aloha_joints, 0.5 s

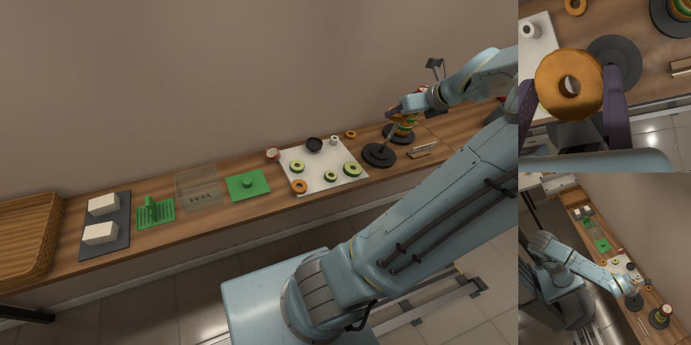R joints 92 21 39 103 10 47 100, 385 -412 192, 57 -5 -82, -8 -100 0, 55. Torso joints 471. Base. Camera 12 161 573, 60 -20 -78, -32 -95 0
[1.602, 0.362, 0.675, 1.799, 0.183, 0.818, 1.750, 0.77, 0.471, 0.000, 0.000, 0.000]

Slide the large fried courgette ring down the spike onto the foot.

[1.609, 0.431, 0.678, 1.793, 0.169, 0.762, 1.748, 0.76, 0.471, 0.000, 0.000, 0.000]
